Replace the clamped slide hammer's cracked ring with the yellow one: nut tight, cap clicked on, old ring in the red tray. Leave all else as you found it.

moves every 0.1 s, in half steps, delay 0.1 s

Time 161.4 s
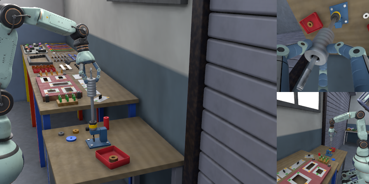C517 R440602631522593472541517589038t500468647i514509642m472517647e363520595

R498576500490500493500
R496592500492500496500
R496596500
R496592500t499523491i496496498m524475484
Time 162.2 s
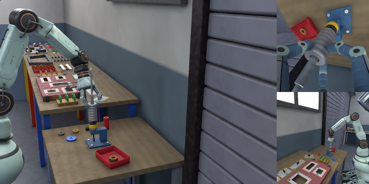C517 R440635631526591466542521588038t500468647i515508642m472517647e373525605

R498510500500502500500t500506498i499499499m507493497
R498500500500504500500t500499500i501501500m499500500
R498502500t500497500i503502500m497501500
Rt500495500i505503501m496501500
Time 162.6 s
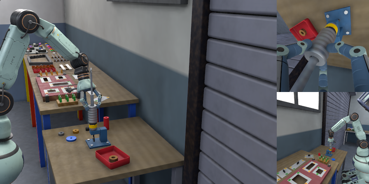C517 R440637631525591466543521588041t500467647i515508642m470518647e375526606

Rt500491500i515509503m493503500
Rt500495500i515509503m494502499
Rt500498500i512508503m498501500
Ri507504502m501499500
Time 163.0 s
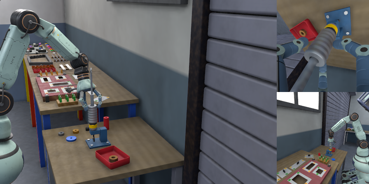C517 R440637631525591466543521588061t500460647i529516645m464521647e375526606

Rm502499500
Ri502501500
hold
R493498510
R485498523
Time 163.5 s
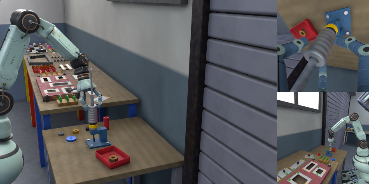C517 R440637631525591466544521588063t500460647i534519646m465520647e375526606

R469496542
R456498559t500505500i497498500m504498500
R450510567504500502500t500506499i493496499m508496499
R450526563510500507500t500503500i497498500m503498500
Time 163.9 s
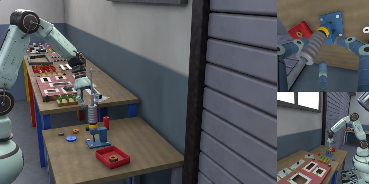C517 R433636640525591466543521588062t500461647i533519646m466520647e374527609

R452548557517500513500t500508498i491495498m510494497
R455568551521500517500t500500501i501501500m499500500
R457578547523500517500i502501501
R457578545525498518500t500496501
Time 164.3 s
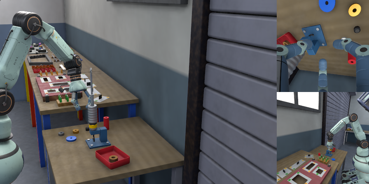C517 R423646653518595476542515589046t500468646i526515645m474515645e375530615

R457578545527498520500
R459578544525500518500
R468580534519500513500
R476576525515498511500
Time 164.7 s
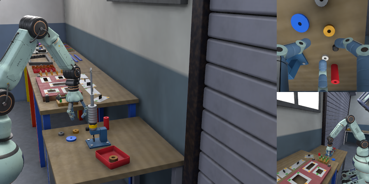C517 R413664664505600493540505591054t500464647i530517647m470517646e380535622

R489556513
R498536504504500502500
R500518500
hold
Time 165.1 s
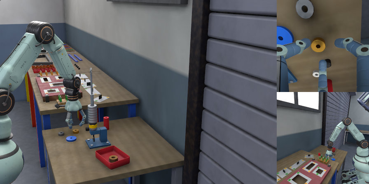C517 R410676668500600499539500592054t500464647i530517647m470517646e384541628

hold
hold
R500506500
R500514500t500501500i499499500m501500500
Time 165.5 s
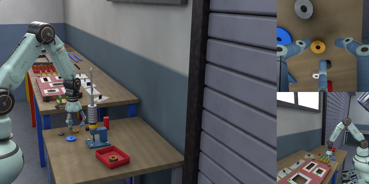C517 R410677668500600500539500592054t500464647i530517647m470517646e385542628

R500524500t500505499i494497498m505497499
R500528500t500501500i499500500m500501500
R500524500t500504499i495498499m504498499
R500516500t500504501i497498501m503498501
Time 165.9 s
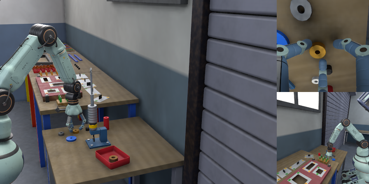C517 R410682667500600500539500592049t500467646i527516646m472516646e386545630

R500508500500502500500t500504500
R500502500500504500500t500504501i497498501m503498501
R500500500t500505500i497498500m504498500
Rt500503499i496498499m504498499
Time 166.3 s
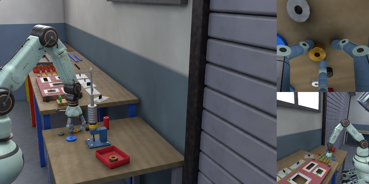C517 R410684668500600500541500591040t500472647i524514647m475514647e387546632

Rt500505498i493496497m507496497
Rm507495497
Rt500506498i495497498m507494497
Rt500506498
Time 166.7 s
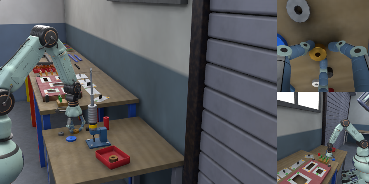C517 R410684668500600500541500591033t500473646i517510644m478515646e387546632

R500498500
R500486500m505493498
R500468500
R502442498
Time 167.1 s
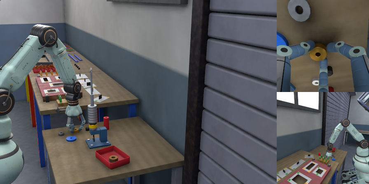C517 R410682668500600500541500591031t500474646i516509644m478515646e387545631

R506416494
R513400485
R519394477
R524392473
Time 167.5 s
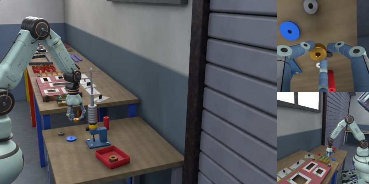C517 R412663665500600500541500591031t500474646i516509644m478515646e381536622

R526394472m504492497
R528394472
R528394472
R526392472
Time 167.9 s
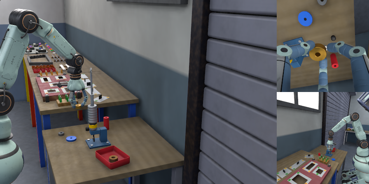C517 R417640659500600500541500591032t500474646i516509644m477514646e373526608

R526392472500498500500
R528392472
R526394472
R528394472
